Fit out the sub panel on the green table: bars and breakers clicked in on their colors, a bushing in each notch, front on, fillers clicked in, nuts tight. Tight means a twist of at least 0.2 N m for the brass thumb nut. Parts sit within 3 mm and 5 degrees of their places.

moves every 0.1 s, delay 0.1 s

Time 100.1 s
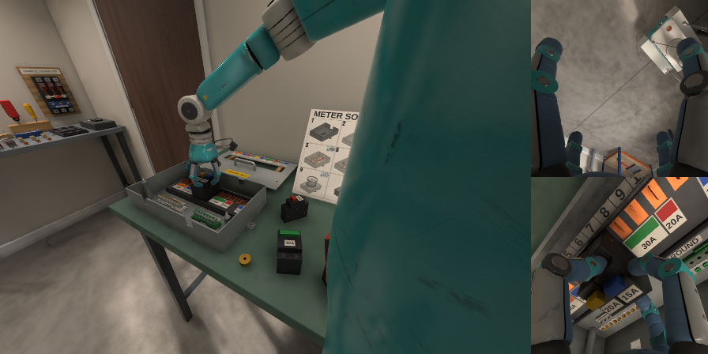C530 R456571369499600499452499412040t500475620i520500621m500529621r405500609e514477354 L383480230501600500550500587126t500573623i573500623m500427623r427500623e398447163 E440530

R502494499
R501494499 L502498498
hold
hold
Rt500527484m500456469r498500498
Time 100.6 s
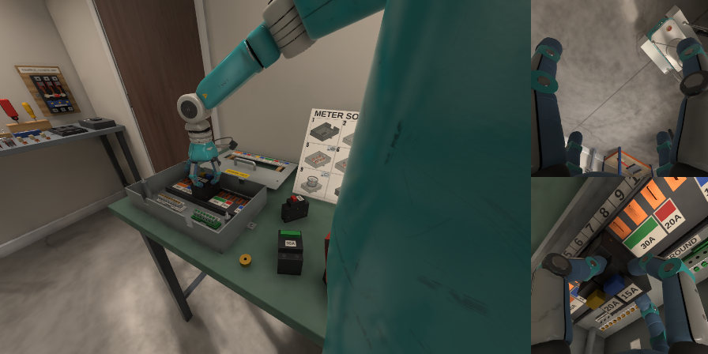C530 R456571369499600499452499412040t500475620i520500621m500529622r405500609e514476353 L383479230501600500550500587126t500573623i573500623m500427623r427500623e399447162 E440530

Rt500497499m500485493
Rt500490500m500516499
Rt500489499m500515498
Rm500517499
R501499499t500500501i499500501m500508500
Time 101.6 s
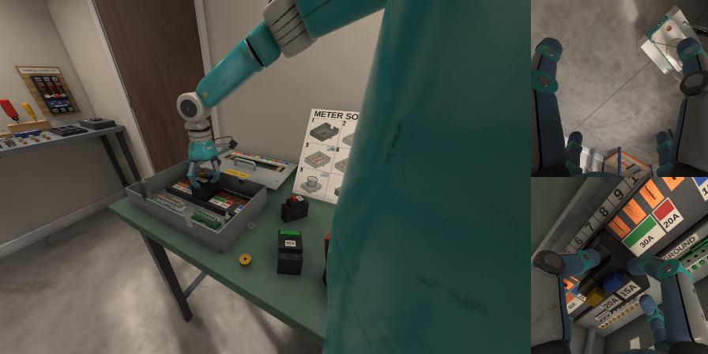C530 R456570369499600499452499412058t500467622i520500623m500538623r404500608e514476354 L383480230501600500550500587126t500573623i573500623m500427623r427500623e398447163 E440530

hold
R501496500
R501484499
R503472496500499500500
R511473482500493500500
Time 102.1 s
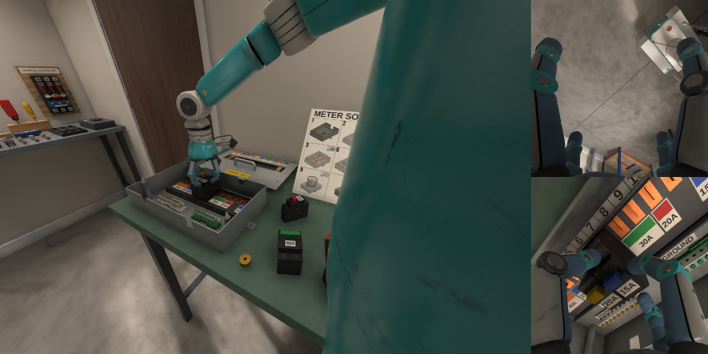C530 R456566369499600499452499412056t500467623i520500623m500537623r404500608e516472354 L383480230501600500550500587126t500573623i573500623m500427623r427500623e399447162 E440530

R521482466500487500500
R527491457501484500500
R529496454501483500500e516482503
R528498453500483500500
R527499455500484500500
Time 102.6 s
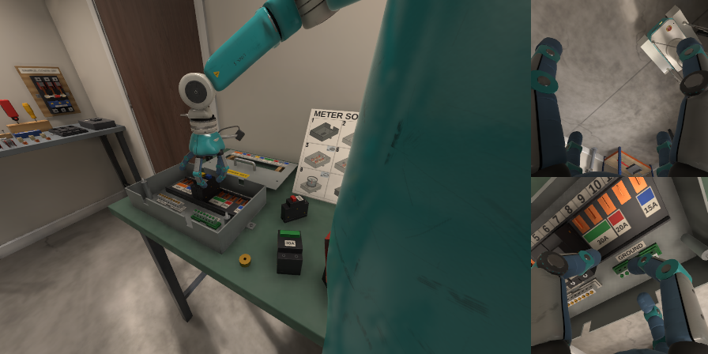C530 R468560349499600500476500403056t500467623i520500623m500537623r404500608e526462357 L383479230501600500550500587126t500573623i573500623m500427623r427500623e398447163 E440530

R522499464500488499500
R516499475500491499500
R508499487
hold
hold
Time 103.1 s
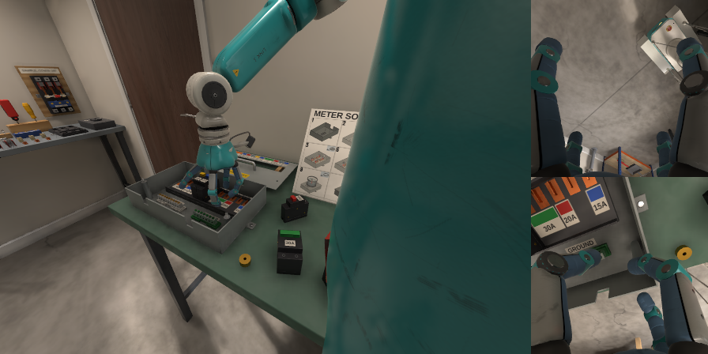C530 R476560335500600500493500400056t500467623i520500623m500537623r404500608e528461357 L383479230501600500550500587126t500573623i573500623m500427623r427500623e399447163 E440530

hold
hold
R502498500 L501498500 B499500501
B492500502
B480500503
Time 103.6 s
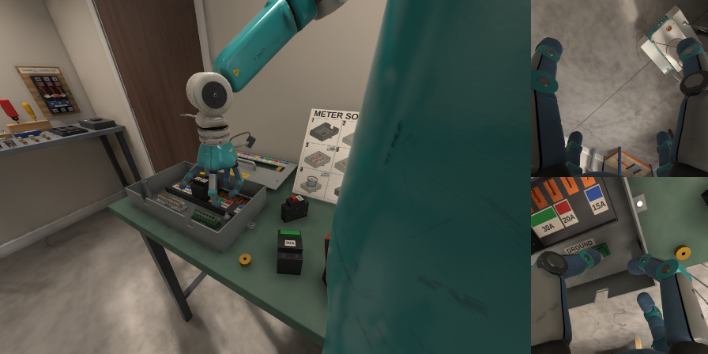C530 R476560336500600500492500400056t500467623i520500623m500537623r404500608e529460357 L383479230501600500550500587126t500573623i573500623m500427623r427500623e400447162 E440530

R503498498 B466500503
B454500503
L505497497 B446500504
B442500506
B442500506
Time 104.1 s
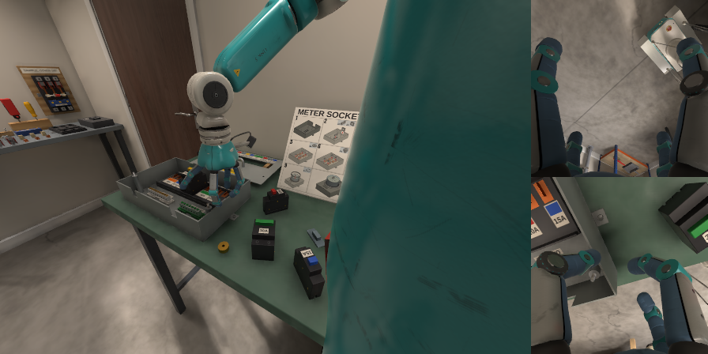C530 R476560335500600500492500400056t500467623i520500623m500537623r404500608e531461356 L383479230501600500550500587126t500573623i573500623m500427623r427500623e401447161 E440530

B447500506
B455500506
B467500505
B482501503
hold
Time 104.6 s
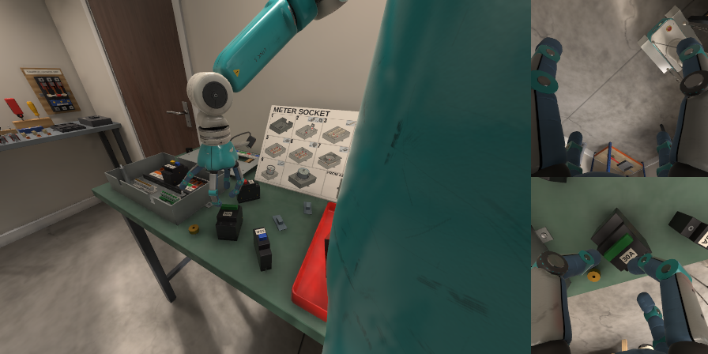C530 R476559336500600500492500400056t500467623i520500623m500537623r404500608e527461358 L383479230500600500550500587126t500573623i573500623m500427623r427500623e398447163 E440530

hold
hold
hold
hold
hold
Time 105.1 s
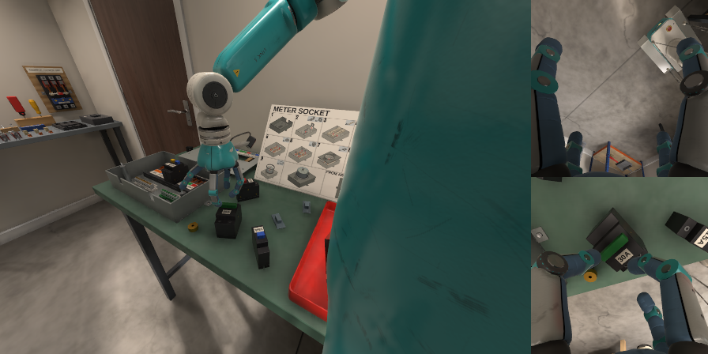C530 R476560336500600500492500400056t500467623i520500623m500537623r404500608e528461357 L383479230501600500550500587126t500573623i573500623m500427623r427500623e398447163 E440530

hold
hold
hold
R503499499t500497500i503500500m500501500r502500502 B500500500
R506503502500501500500t500495500i518500500r555500516
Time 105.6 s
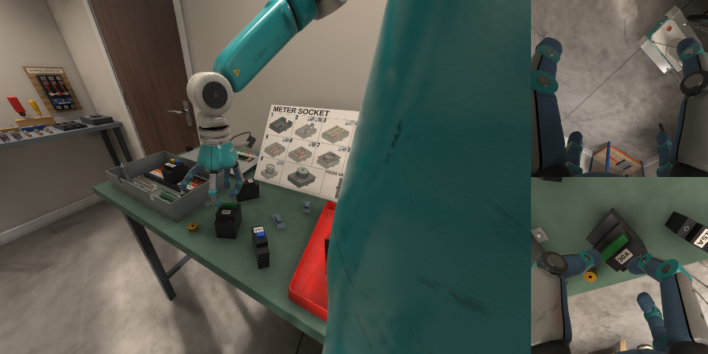C530 R476560336500600500492500400056t500467623i520500623m500537623r404500608e528461357 L383479230501600500550500587126t500573623i573500623m500427623r427500623e398447163 E440530

R509506504500503500500r558500515
R507504503
hold
R501499499
hold
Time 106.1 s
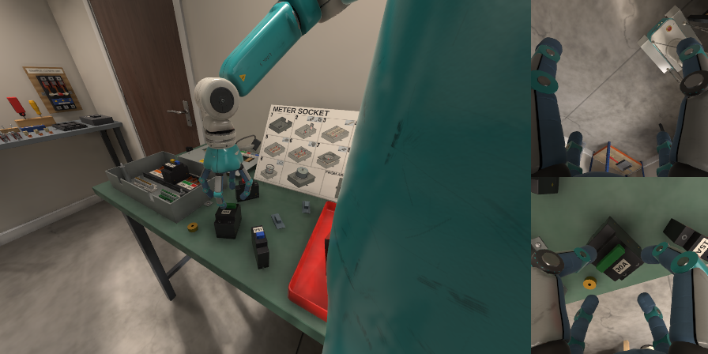C530 R478562337500600500490500401061t500462623i537500623m500537623r461500623e530462358 L383479230501600500550500587126t500573623i573500623m500427623r427500623e398447163 E440530

hold
hold
R499508501
R497517502
R497520502
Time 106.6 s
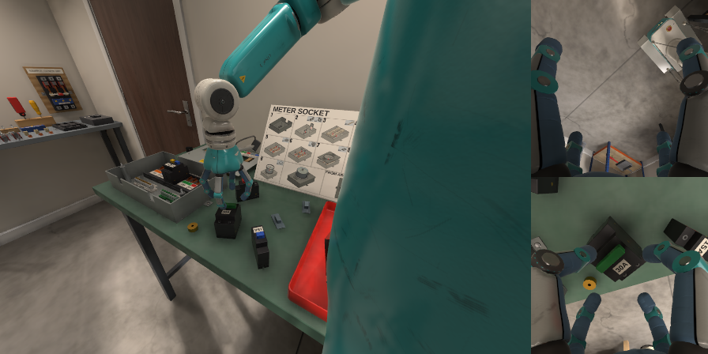C530 R478564337500600500490500401062t500462623i538500623m500537623r462500623e528464358 L383479230501600500550500587126t500573623i573500623m500427623r427500623e398447163 E440530

R498519501
R500517500
R501514499
R501507500
R501502500
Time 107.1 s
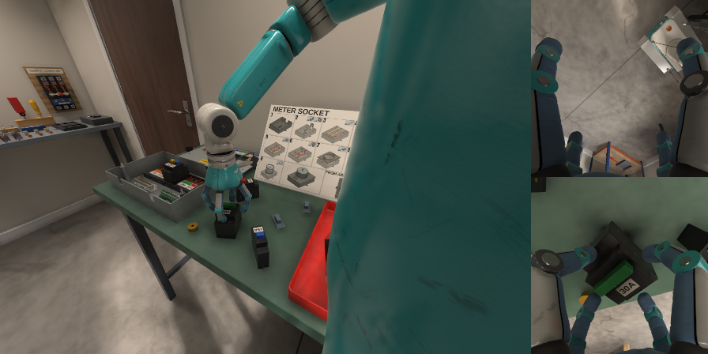C530 R477574338500600500490500401062t500462623i538500623m500537623r462500623e525470357 L383479230501600500550500587126t500573623i573500623m500427623r427500623e398447163 E440530

hold
hold
Rt500504500i496500500m500496500r504500500
Rt500505500i495500500m500495500r505500500
Ri495500500r505500500
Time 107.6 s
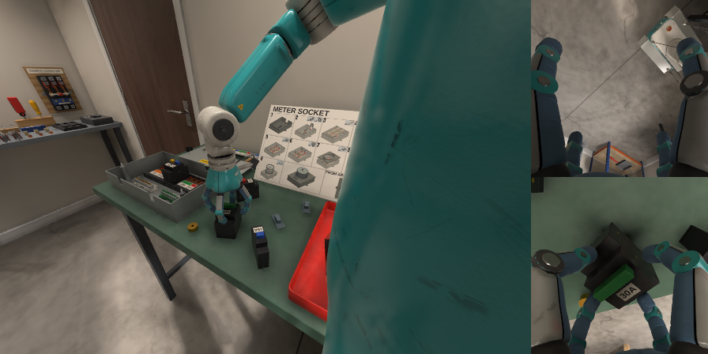C530 R477574338500600500490500401057t500465623i536500623m500535623r464500623e525470357 L383479230501600500550500587126t500573623i573500623m500427623r427500623e399447163 E440530

Rt500505500i495500500m500495500r505500500
Rt500505500i495500500m500495500r505500500
Rt500505500i495500500m500495500r505500500
Rt500505500i495500500m500500501r501500500
Rt500505500i495500500m500501500
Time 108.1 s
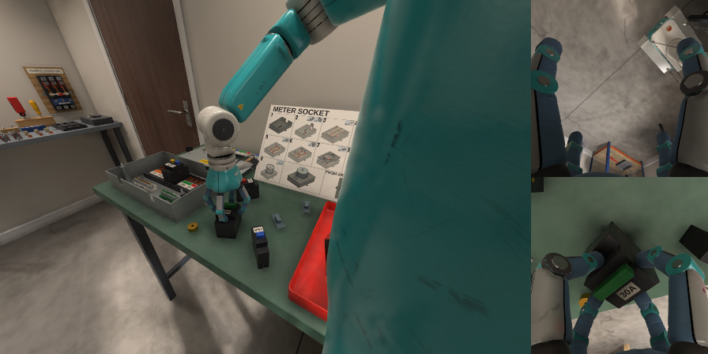C530 R477574338500600500490500401046t500472623i529500624m500531624r468500624e525470357 L383479230501600500550500587126t500573623i573500623m500427623r427500623e399447163 E440530

Rt500509497i487500495m500486495r514500495
Rt500525486i464500479m500462478r539500478
Rt500537472i451500457m500449456r551500456
Rt500539468i450500450m500449450r552500450
R500495499t500538470i451500452m500449451r551500451
R501482499i451500452r551500452
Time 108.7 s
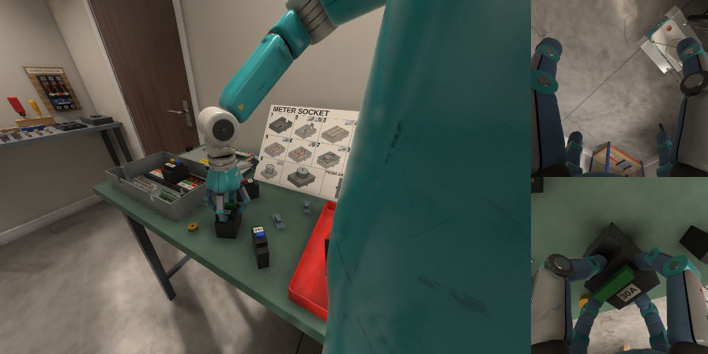C530 R477574338500600500490500401040t500475622i527500622m500529622r471500622e525470357 L383479230501600500550500587126t500573623i573500623m500427623r427500623e399447163 E440530

R501467500i451500453e509479501
R500454501e514470501
R499446503e518468500
R492449514500505500500e515474499
R486459527500510500500e508483498
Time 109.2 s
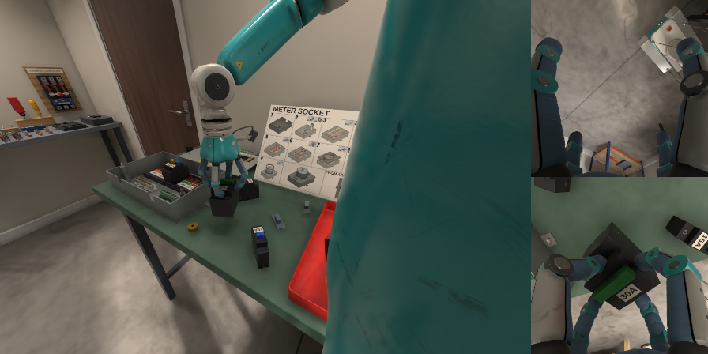C530 R476554339500600500489500401040t500475622i527500622m500529622r471500622e531459357 L383479230501600500550500587126t500573623i573500623m500427623r427500623e399446163 E440530

R478475540500515500500e499494499
R474488547500517500500e488503499
R474496548500518500500e480507498
R475497546500517500500
R480497537500514500500
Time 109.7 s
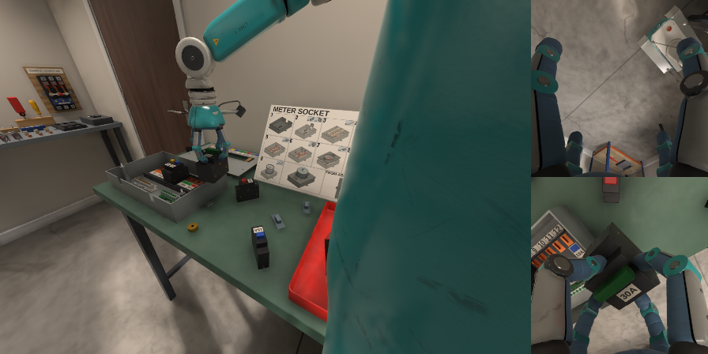C530 R463545364500600500458500409040t500475622i527500622m500529622r471500622e526457356 L383479230501600500550500587126t500573623i573500623m500427623r427500623e399447163 E440530

R486497527501510501500
R494497514501505501500
R498497504
hold
hold
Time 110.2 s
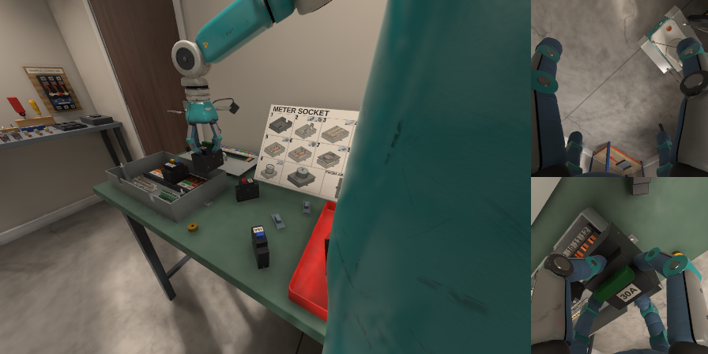C530 R459545371500600500450500413040t500475622i527500622m500529622r471500622e522460356 L383479230501600500550500587126t500573623i573500623m500427623r427500623e399447163 E440530

Ri459501470r544501469
Ri488501495r513501496
Ri514500499r474500502
Ri515500499r474500502
Rt500537471i516500498r473500500
Ri504500500r473500496
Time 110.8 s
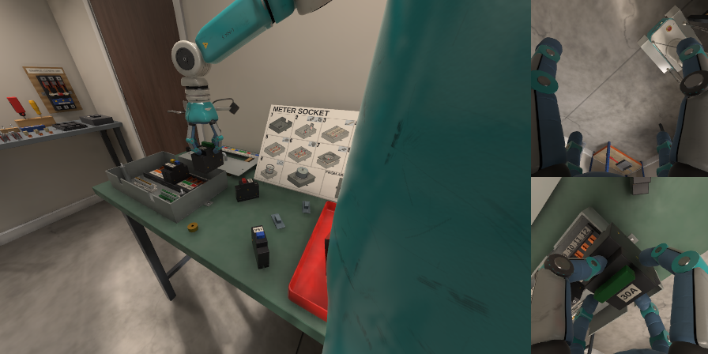C530 R459545371500600500450500413040t500475621i539500621m500529622r449500625e522460356 L383479230501600500550500587126t500573623i573500623m500427623r427500623e399447163 E440530

Ri495500501r473500493
Ri491500501r474500491
Ri492500501r478500491
Rr484500492
Rr488500494
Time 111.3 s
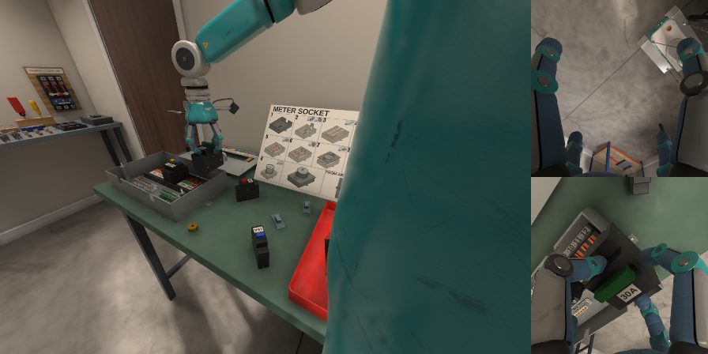C530 R459545371500600500450500413040t500475621i533500622m500529622r418500616e522460356 L383479230501600500550500587126t500573623i573500623m500427623r427500623e399447163 E440530

hold
B501500500
B509500500
B523500500
B537500500
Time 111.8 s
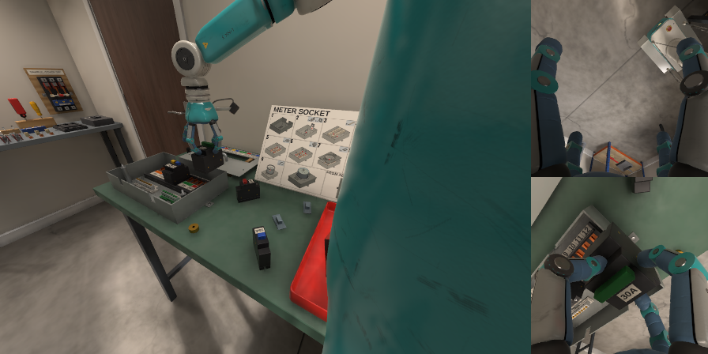C530 R458544372499600501450500413040t500475621i532500622m500529622r409500611e521460357 L383479230500600500550500587126t500573623i573500623m500427623r427500623e397447163 E440530

B547500499
B552500499
B551500499
B544500499
B531500499
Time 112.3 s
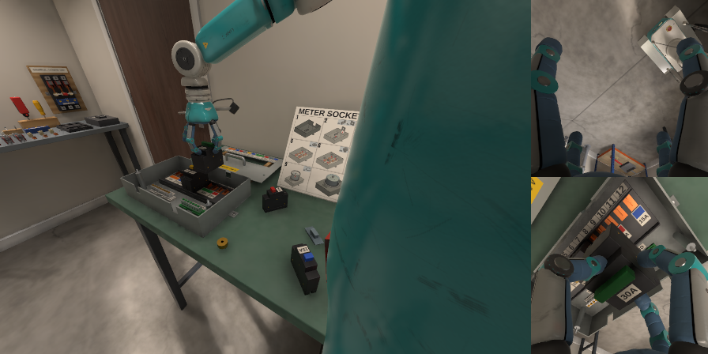C530 R459545371500600500450500413040t500475621i532500622m500529622r409500611e523459355 L383480230501600499550500587126t500573623i573500623m500427623r427500623e399447162 E440530

B515500499
hold
hold
R502497499
hold
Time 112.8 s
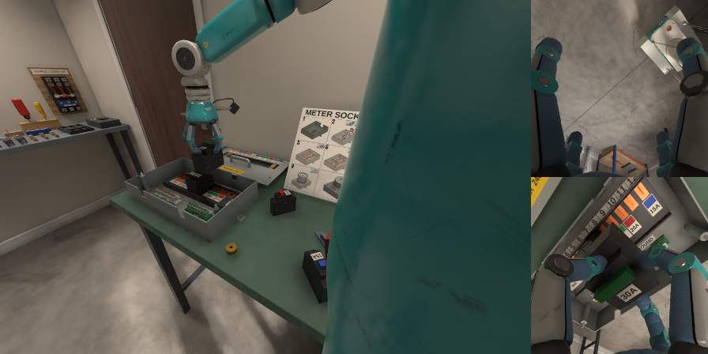C530 R459545372499600500450500413040t500475621i532500622m500529622r409500611e522460356 L383479230501600500550500587126t500573623i573500623m500427623r427500623e398447163 E440530

hold
hold
hold
R501510500499500501500
R499524501
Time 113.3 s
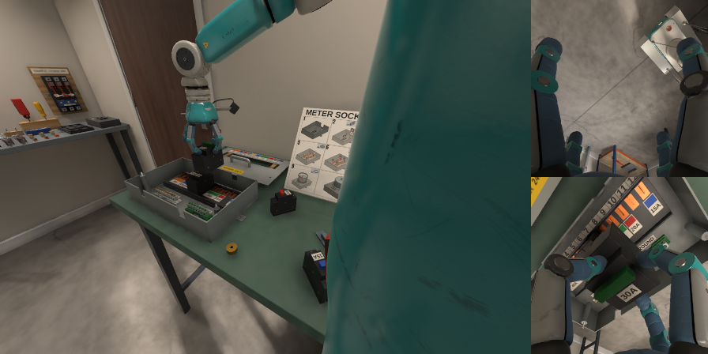C530 R458547372499600500450499413040t500475621i532500622m500529622r409500611e522461356 L383479230501600500550500587126t500573623i573500623m500427623r427500623e398447163 E440530

R500533501499501501500
R500534500
R501530498
R501522499
R501510500
